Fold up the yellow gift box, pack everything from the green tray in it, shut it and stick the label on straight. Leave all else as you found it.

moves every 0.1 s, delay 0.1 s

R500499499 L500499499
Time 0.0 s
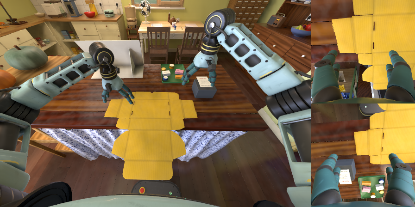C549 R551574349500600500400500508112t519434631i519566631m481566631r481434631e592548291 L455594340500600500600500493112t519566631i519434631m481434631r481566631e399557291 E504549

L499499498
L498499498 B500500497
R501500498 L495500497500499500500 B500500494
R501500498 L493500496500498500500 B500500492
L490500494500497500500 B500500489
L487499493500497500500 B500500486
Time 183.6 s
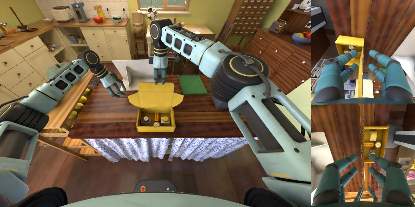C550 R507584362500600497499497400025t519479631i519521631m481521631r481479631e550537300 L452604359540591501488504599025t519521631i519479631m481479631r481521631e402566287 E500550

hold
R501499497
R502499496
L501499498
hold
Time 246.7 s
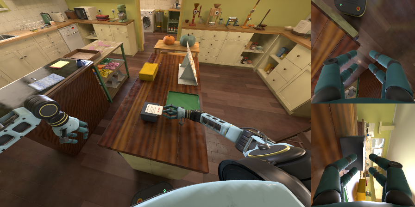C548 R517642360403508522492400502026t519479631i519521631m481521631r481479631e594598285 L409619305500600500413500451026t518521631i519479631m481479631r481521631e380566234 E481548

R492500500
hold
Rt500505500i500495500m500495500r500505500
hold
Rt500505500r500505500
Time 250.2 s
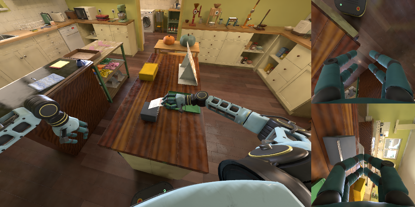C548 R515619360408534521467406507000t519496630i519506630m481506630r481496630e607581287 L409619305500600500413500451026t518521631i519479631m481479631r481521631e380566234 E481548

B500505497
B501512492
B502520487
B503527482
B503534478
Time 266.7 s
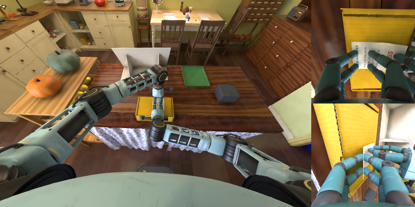C555 R505634332503559581502419559000t519496630i519506630m481505629r481496629e577605269 L506636352500600500496500400022t518519631i519481631m481482631r481519631e447575302 E503555

Rt500513493i500478486m500479488r500521487
Rt500502499i500496498m500496498r500504498 Li500499500
Rt500498500i500502500m500502500r500498500
Rt500496500i500504500m500504500r500496500 Lt501500500r500501500
Rt500491500i500508500m500508500r500492500 Lm500498500
Rt500484500i500513501m500514501r500485500
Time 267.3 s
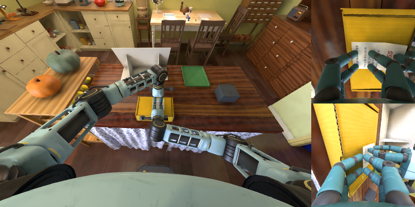C555 R505634332503559581502419559000t519493630i519508630m481508629r481493630e577605269 L506636352500600500496500400022t518519631i519481631m481482631r481519631e447575302 E503555

Rt500483500m500511501r500483500 Lm500498501r500501501
Rt500486500r500485500
Rt500490500m500503501r500489500 Li500498501
Ri500500501r500491501
Rt500502500i500492498m500493498r500505499 Lm500497501
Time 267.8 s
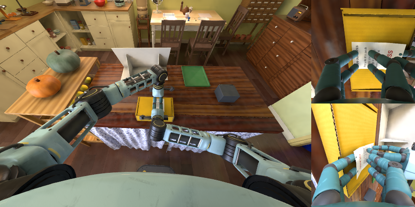C555 R505633333503558581502419558027t519477630i519520631m481520630r481479630e577605269 L506636351500600500496500400021t519519631i519482630m481482631r481519631e447575302 E503555

Rt500511497i500481493m500482493r500517495 Lt500501500
Rt500519494i500471486m500472487r500528488 Lt499501501
Rt500515495i500478489m500478490r500524490 Lr500502501
Rt500492504i500516506m500515506r500489504 Li500498502m500497502
Rt500487505i500523507m500522507r500485504 Li500497502
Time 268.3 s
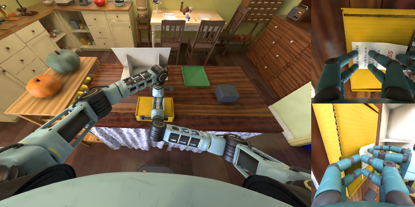C555 R505634332503558581502419558000t519490626i519502624m481503625r481491627e577605269 L506636351500600500496500400021t519519631i519482631m481481631r481519631e447575302 E503555

Rt500486505i500526507m500525507r500482505
Rt500495501i500512502m500511502r500486503
Ri500502500m500501500r500489502 Lt500501500i500497501m500497501
Ri500497499
R500501499 Lr500501500
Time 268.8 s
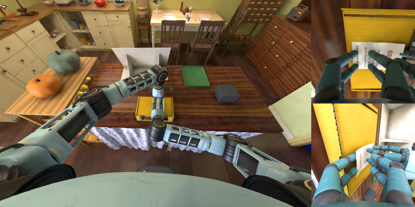C555 R505633332503558581502419558030t519478631i519524631m481524631r481479631e577605269 L506636352500600501496501400021t518519631i519481631m481481631r481519631e447575303 E503555

R500499496i500498500e500503496
R500497493e499506492 Lm500496501
R500497489t500501500e499508489
R500498485r500493500e499508487 Li500496501
R499498482e498508486 Li500495501m500495501
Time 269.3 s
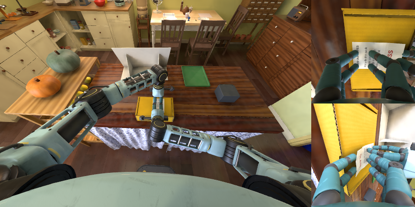C555 R505632331503558581501419558027t519478631i519522631m481522631r481476633e577606267 L506636351500600500496500400022t518520631i519482631m481482631r481520631e447575302 E503555

R499498481r500495499e498508486 Lt500500499r500499500
R500499483r500496499e498508486 Lt500499500
R500499486r500498499e498507488 Lr500499500
Rr500500499 Li500495501
hold
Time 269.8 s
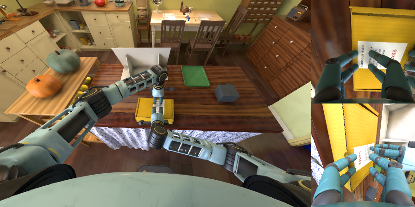C555 R505632325503558581502419558026t519479631i519521631m481522631r481474631e576609262 L506636352500600501496501400022t518519631i519481631m481481631r481520631e447575303 E503555

Rr500501500
Lr500499500
Rr500502501 Lm500495502
Rr500503500
Rr500503500 Li500495502
R499501501
Lt501499500
Lt501499499
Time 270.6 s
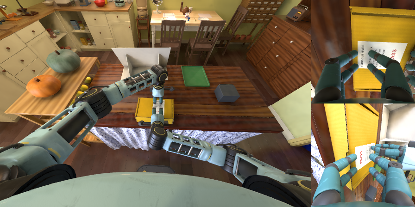C555 R505632325503558581502419558026t519479631i519521631m481522631r481478631e576610261 L506636352500600501496501400022t518519631i519481631m481481631r481519631e447575303 E503555

hold
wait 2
R500491499e497502495 Lt499501501
R500483497499500500500e494505490 Lm500494502
R504478489499501500500e492510480
R511480483499502499500t500494500i500506500m500506500r500494500e496511473
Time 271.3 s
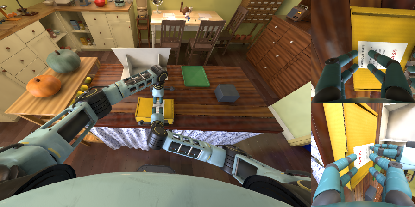C555 R504630324503559581502419559026t519479631i519521631m481522631r481478631e575610259 L506636352500600501496501400022t519519631i519481631m481482631r481519631e447575303 E503555

R528485487503500497500t500493500i500507500e519504475
R545490498507496495500i500506500 L498503500
R557493507510492494500 L499497500
R561494511511491494500 L499490498
R561494511511490494500 L499488488m500495501
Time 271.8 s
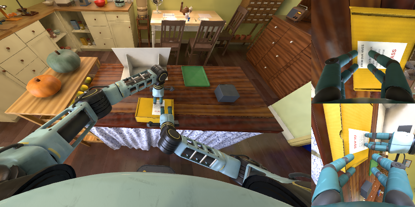C555 R518623321502554584496416554039t519472631i519528631m481527631r481473631e587610250 L506636352500600501496501400023t518519631i519480632m481480632r481519631e447575303 E503555

R561493509511490494500 L498490476500501500500i500502499m500501499
R561493508511490494500 L497494467500502500500i500504499m500504499
R557493508510491495500 L497498464499503500500m500505499
R539495506507494496500 L498502465
R520498503 L498507470499502500500m500502499
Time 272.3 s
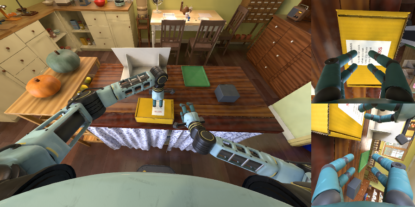C555 R545620326493540591482410539040t519472631i519528631m481528631r481472631e616588241 L505632342500600501494501400024t518519631i519480632m481479632r481519631e440577302 E503555

L498512479
L498515489
L498512496
hold
hold
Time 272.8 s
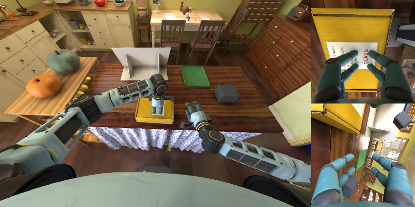C555 R550620327491538592479409535040t519472631i519528631m481528631r481472631e620582239 L505636334500600501493501400022t518519631i519481631m481481631r481519631e436581299 E503555

L499504498
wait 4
Lm500499501
hold
hold
hold
Rt500490500i500510500m500510500r500490500 L499492498e500494503
L498479498499501500500
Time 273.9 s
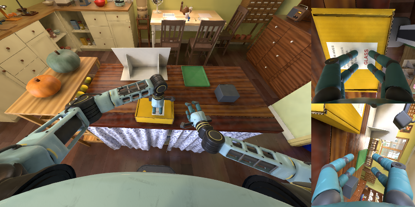C555 R550620327491538592479409535040t519472631i519528631m481528631r481472631e620582240 L505636335500600501493501400022t518519631i519481631m481481631r481519631e436581300 E503555

R499499499 L491469500499503500500
L482468500499506500500t500505500i500495500m500495500r500506500
L467474500500512500500t500517500i500483500m500484500r500518500
L454481501500517500500t500518500i500482500m500482500r500519500
L445485501500520500500m500486499
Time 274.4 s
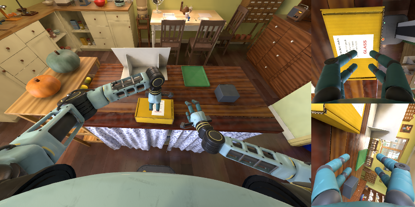C555 R550620326491538592479409535059t519462631i519537631m481537631r481463631e619582239 L500626334501600500486500401032t518525632i519476632m481476632r481524631e430577301 E503555

L442487502499521500500
L441488501499521501500
L441488502499521501500m500499500e456485483
L441488501500521501500
L441487502500522500500
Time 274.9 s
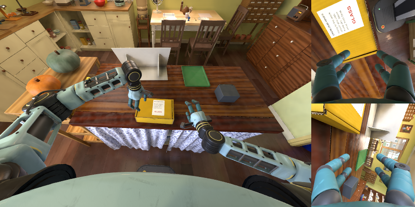C555 R550620326491538592479409535059t519462631i519538631m481537631r481463631e620582239 L476620335501600500456501410059t518538632i519463632m481462631r481538631e410572295 E503555

L441487501500522501500
L444488501499520501500
L461492500499514501500
hold
L495498500
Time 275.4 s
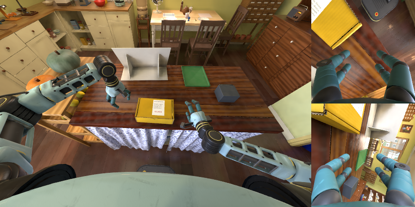C555 R550620327491538592479409535059t519462631i519538631m481537631r481463631e620582240 L452615337501600500431500427059t518538632i519462632m481462631r481538631e395566285 E503555

hold
hold
hold
hold
L499500498
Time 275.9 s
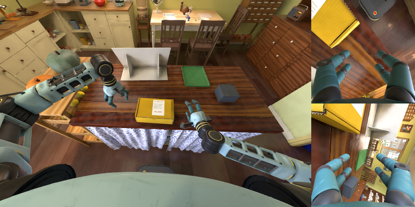C555 R550620327491538592479409535059t519462631i519538631m481537631r481463631e620582239 L450615337500600500430500429059t518538632i519462632m481462631r481538631e394566285 E503555

R500499498
L499500499
hold
hold
hold
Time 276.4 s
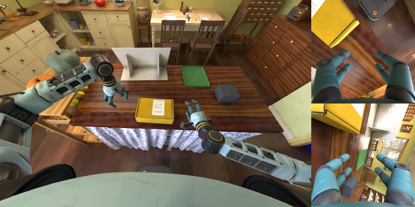C555 R550620326491538592479409535059t519462631i519538631m481537631r481463631e620582239 L450615337500600500430500429059t518538632i519462632m481462631r481538631e394566285 E503555

hold
hold
hold
hold
hold
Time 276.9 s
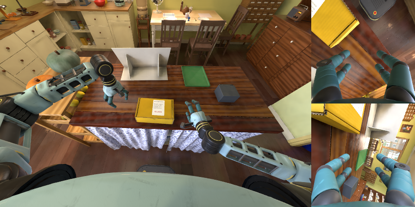C555 R550620326491538592479409535059t519462631i519538631m481537631r481463631e620582239 L450615337500600500430500429059t518538632i519462632m481462631r481538631e394566285 E503555

done
